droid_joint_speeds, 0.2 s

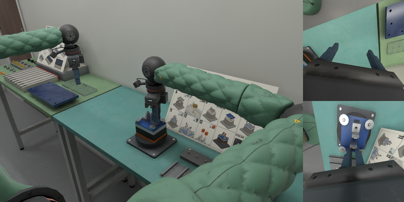R joints 87 29 -85 105 -93 94 -22, 730 6 982, 0 0 -100, 99 13 0, 12. L joints 104 63 -99 98 96 -93 -10, 785 459 1065, 0 0 -100, 71 71 0, 88. Torso joints 639. Camera 6 -388 1487, 77 44 -46, 47 -88 -5

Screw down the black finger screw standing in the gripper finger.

[0.01, 0.00, 0.00, -0.01, 0.01, 0.00, -0.75, 1.00, -0.06, 0.00, 0.09, 0.00, -0.02, -0.04, 0.00, 0.20, -0.006]
